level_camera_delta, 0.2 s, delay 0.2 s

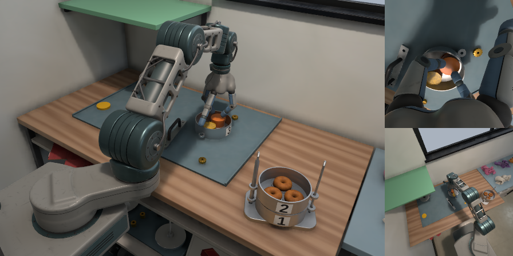R 106 598 1025, 0 100 0, 85 0 -53, 24, tips 0 -23 157, 123 0 139, 0 20 156, -123 0 139. Base. Camera 667, 1 55 84, 100 -2 0

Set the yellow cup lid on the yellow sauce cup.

R499485500500500500519t500488500i501500499m500514501r498500499
